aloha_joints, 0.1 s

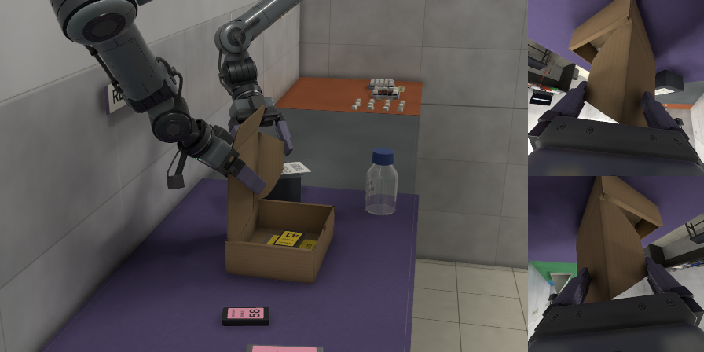R joints 66 33 -107 76 -63 34 -13, 343 -144 197, -57 45 -69, -60 -80 -3, 94. L joints 63 37 -111 98 -32 14 27, 303 30 196, -31 -66 -69, 89 -45 3, 94. Torso joints 786. Base. Camera -318 1109 640, 44 -83 -33, -88 -47 0
[1.092, 0.647, -1.939, 1.715, -0.550, 0.249, 0.466, 1.00, 1.155, 0.574, -1.875, 1.331, -1.106, 0.589, -0.218, 1.00, 0.786, 0.000, 0.000, 0.000]

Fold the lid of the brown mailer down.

[1.061, 0.637, -1.919, 1.682, -0.515, 0.312, 0.449, 1.00, 1.131, 0.553, -1.866, 1.296, -1.108, 0.657, -0.231, 1.00, 0.785, 0.000, 0.000, 0.000]
